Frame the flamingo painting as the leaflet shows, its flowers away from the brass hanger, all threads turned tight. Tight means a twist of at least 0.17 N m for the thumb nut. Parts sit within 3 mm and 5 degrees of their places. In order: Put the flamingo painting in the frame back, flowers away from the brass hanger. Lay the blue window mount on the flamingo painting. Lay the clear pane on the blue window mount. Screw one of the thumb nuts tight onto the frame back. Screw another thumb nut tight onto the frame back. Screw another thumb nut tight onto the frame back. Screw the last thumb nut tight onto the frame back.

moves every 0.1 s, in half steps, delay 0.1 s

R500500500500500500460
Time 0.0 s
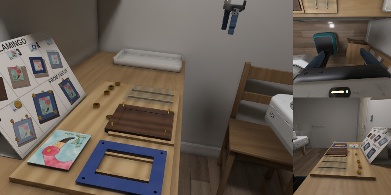C526 R590533489500600499508501600110e625434414

R488506489501496503460
R468514471502488505460
R445524446501478510460
R425532428500470512460
R415538418502466513462
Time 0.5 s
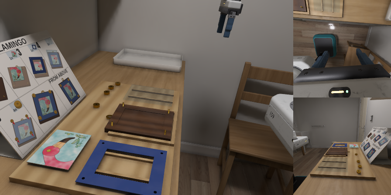C526 R582537482495600500498500600081e625434412

R411540413502464513500
R411540413503462515500
R411540413503462515500
R409540412505462516500
R409540412506464517500
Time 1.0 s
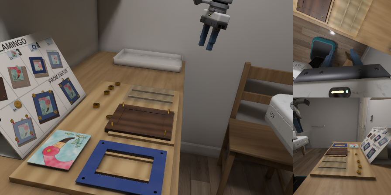C526 R560547461484599500467495594048e621433408

R409540412506464517500
R411540413509464517500
R409540412511464518500
R409540412512464516500
R409538412514466517500
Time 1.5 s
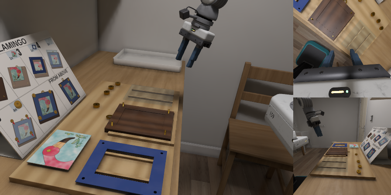C526 R538557439471596501442482579048e612435406

R408538414514466517500
R411540413516468516500
R411540413516470516500
R409538412516474516500
R408536414518476517500
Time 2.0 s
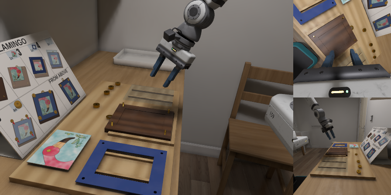C526 R516568418459591504426464557048e596440402

R406536413518476517500
R406536410518478517500
R406534410517480519500
R408534410517480519500
R407534411517482519500
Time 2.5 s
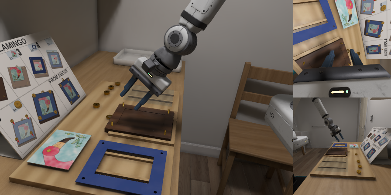C526 R494577397445583509424446535048e577449392

R407536411516482520500
R409536412516484520500
R411536413514486519500
R425530426513490519500
R440524443512492516500
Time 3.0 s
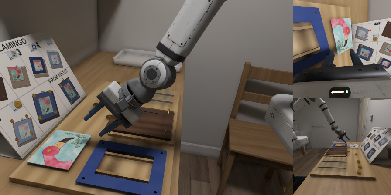C526 R471586376432572511430431517048e562464379

R464512466508496511500
R483504486503498506500
hold
hold
hold
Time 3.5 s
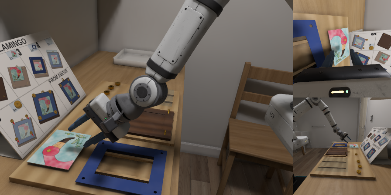C526 R465589370427567513434426512048e557472373

R497516505
R494532510503502499500
R493542512
R492536509
R491522509500500504500
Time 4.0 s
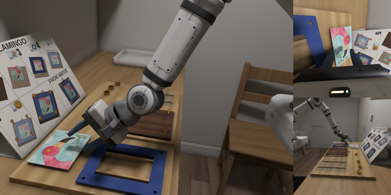C526 R464595372427567514434426511048e554476373

R483508506501500510500
R474498506502500517500
R468496505503500523500
R465496506506500526500
R468496505506500526500
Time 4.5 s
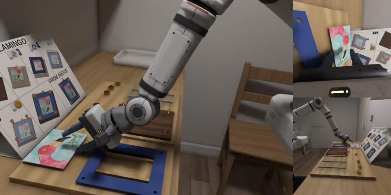C526 R459596373421559515442419510048e550482373

R475496504504500521500
R484498505501500514500
hold
R501500498
R505498498
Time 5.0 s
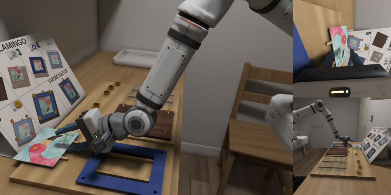C526 R453596375413546517455411508048e547488373

hold
R496500503
R487502502
R480502503
R479500504
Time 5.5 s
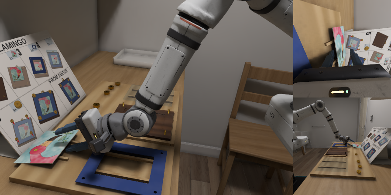C526 R452596375413546517455411508048e547488373

R486498504
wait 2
R501500498
hold
R500500500500500500460
R500500500500500500460
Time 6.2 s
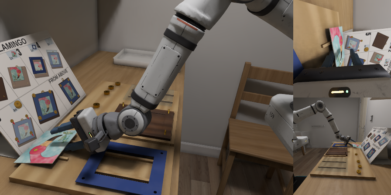C526 R449596375413546517455411508048e546489373

R500500500500500500460
R500500500500500500460
R500498500500500500467
hold
hold
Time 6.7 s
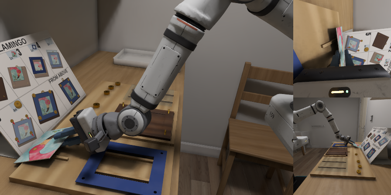C526 R449596375413546517455411508010e546489373

hold
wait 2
R503500499
R504498500
R505496498
R505494498500500500500
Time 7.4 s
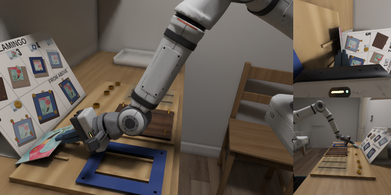C526 R450596375413546517455411508001e547489373

hold
R503494499
hold
hold
R502500501
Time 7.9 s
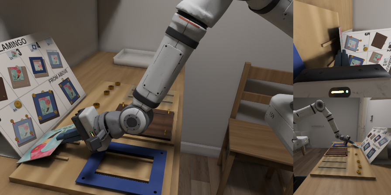C526 R451595375413546516455411507001e547488373

hold
hold
R500498500
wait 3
R509474500500502500500
R518448505499508497500
R534436521498528495500
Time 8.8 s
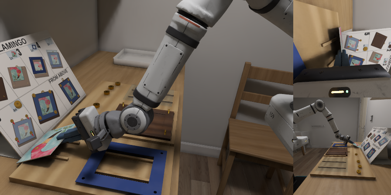C526 R451594375413546517455411508001e548487373

R552446538498548492500
R563460547497562489500
R568468550499566490500
R574480553499568493500
R576492552503568495500
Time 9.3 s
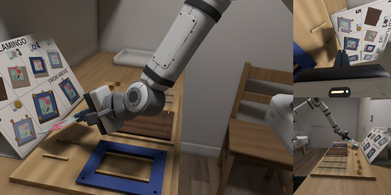C526 R464581383428552547456414527001e556474369

R580504549504568497500
R583510549507568499500
R585514550511568501500
R585514548512568502500
R585514545516566504500
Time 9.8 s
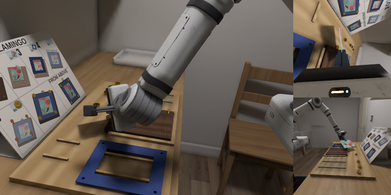C526 R483581396466550580476414544001e555477365

R583512544518564505500
R579516542519560506500
R572522536519554506500
R546534524514536503500
R520540509
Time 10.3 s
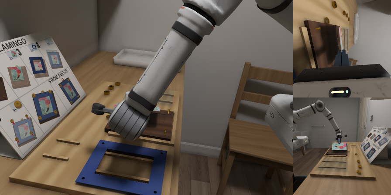C526 R503585406510537592502407537001e549488366

R505528503
hold
hold
hold
R500504500499500497500
R501508498497500496500
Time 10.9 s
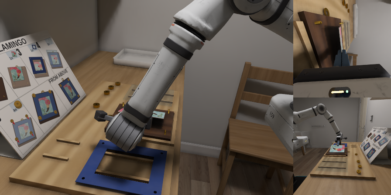C526 R506591407517535592505406534001e546494366

R500510500
R500506500
R497504501
R497502501501500503500
R497502501
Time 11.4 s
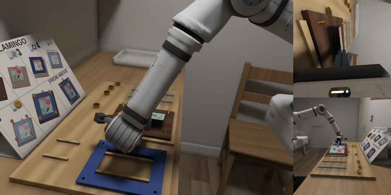C526 R505592407517535592504407535001e546495366

R500502500
hold
hold
hold
R500500500499500502535
hold
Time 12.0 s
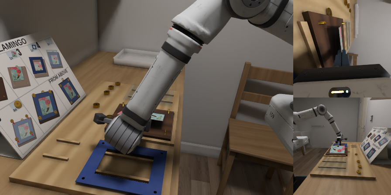C526 R505593407517535592505406535001e545496366

hold
hold
hold
hold
hold
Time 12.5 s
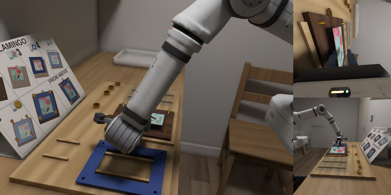C526 R505593407517535592505407535035e546495366

hold
R501500503495500502500
R502502505482500504500
R503504506472500505500
R505504507468500505500
R503506506468500505500
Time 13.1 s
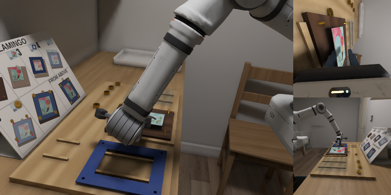C526 R505593408516543589507410542036e547491368

R503504506468500505500
R501504498472500505500
R498502483479500504500
R494500469485500503500
R494496465486500501500
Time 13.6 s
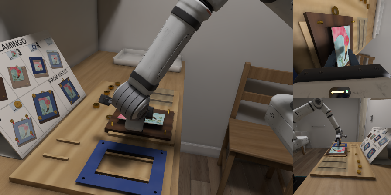C526 R506594408513566574511425565036e551481374

R495484468480502503500
R494470469474500506500
R495468476476500505500
R498482487487500502500
R499496497
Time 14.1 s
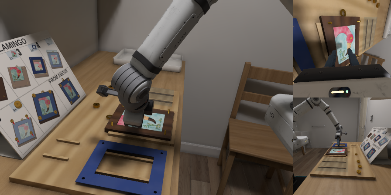C526 R504590400511578562513438577036e556473374

hold
hold
hold
hold
R487494490501478510508
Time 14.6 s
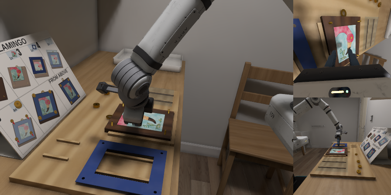C526 R504589399511579560513439578036e556472375

R475488484504454521500
R466482474500438528500
R460482469493432528500
R455484458481428526500
R452486446472426521500
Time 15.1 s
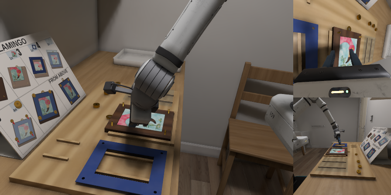C526 R498587395475578558494439579044e563465373

R455488438464428512500
R457492437460434503500
R461496439456444493500
R463502440457452487500
R468506447464460482500
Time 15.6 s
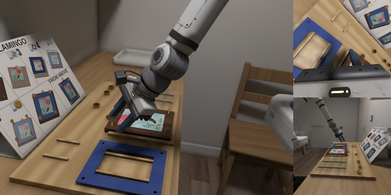C526 R487584380448585509452462579044e568458381

R473508458474464481500
R478510465484464480500
R477516464495454476500
R478526462506444469500
R483528470521440466500
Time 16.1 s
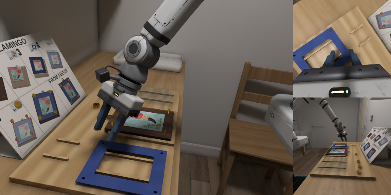C526 R481587369467591476422488562044e561464386

R489524482533444470500
R493518492541454475500
R494516494540464481500
R493510496527478488500
hold
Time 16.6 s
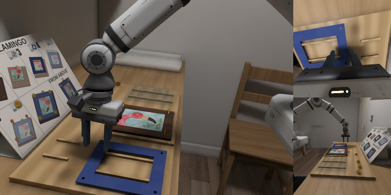C526 R477593364499600494402500521044e551479378

hold
R502500501
hold
R500512500501500503500
R498534499
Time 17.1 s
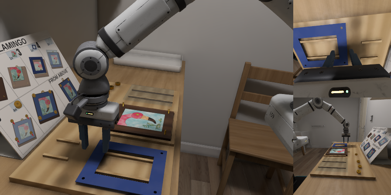C526 R477593364502600499401502517044e550481376

R498550499502500501500
R497548501502500501500
R500530500
R502514501
hold
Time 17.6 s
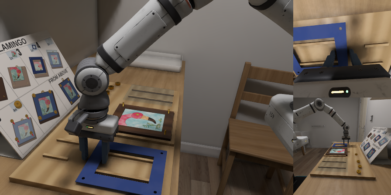C526 R477603364500600500401500517044e548486375

R500500500
hold
hold
hold
R500500500500500500496
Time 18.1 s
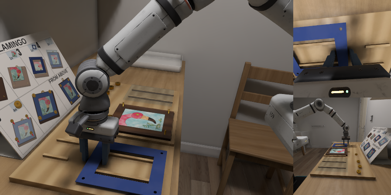C526 R477603364500600500401500517044e548486375

hold
R500500500500500500496
R500498500500500500496
R502498501500500500496
R502498501500500500496
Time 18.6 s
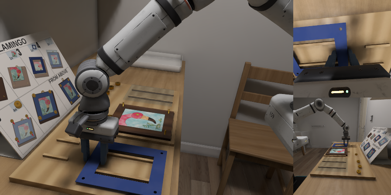C526 R477603364500600500401500517033e548486375

R500500500500500500496
hold
R500500500500500500496
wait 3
R500474500
R501448503
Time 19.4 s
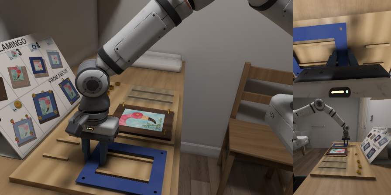C526 R477603364500600500401500517032e548486375

R504432521
R510440547
R514464581
R518486607
R522500620
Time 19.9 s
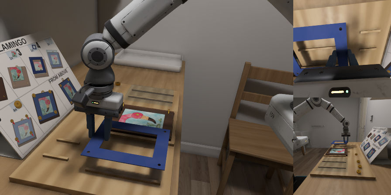C526 R479591376500600500401500517032e552477381

R523502623
R522502620
R522504620
R522504616
R519506605
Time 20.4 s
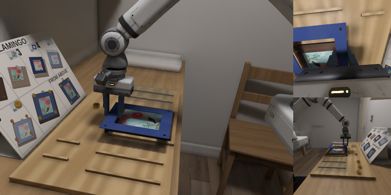C526 R484591406500600500401500517032e554473397

R513516571
R506528538
R503524511
R501510503
hold
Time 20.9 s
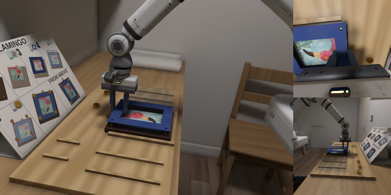C526 R487596419500600500401500517032e554475406

hold
hold
R500504500499500502500
R500506500500500504500
R500510500
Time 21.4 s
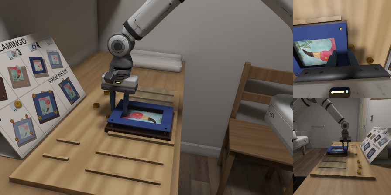C526 R487596419500600500401500517032e554475405

R500510500
R501514498
R501516498
hold
R500504500
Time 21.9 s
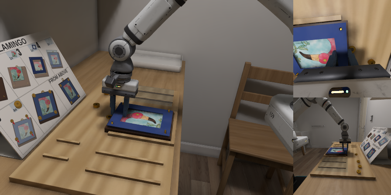C526 R487600419498600500401498517032e553476406

hold
hold
R500498500500500500512
hold
hold
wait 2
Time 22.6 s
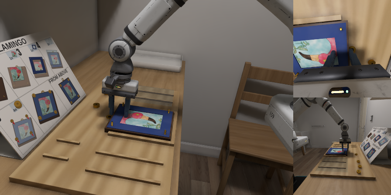C526 R487600419498600500401498517044e553477406

hold
R500488500498504499500
R500466500496510500500
R503444506490524501500
R513432519484540500500
R524442543478552499500
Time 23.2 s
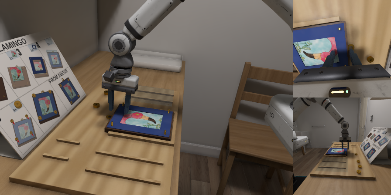C526 R487594419498600497403498525044e555473406

R534468574476556498500
R543490595475556495500
R547498604474556493500
R549498605474556490500
R549498605475556488500
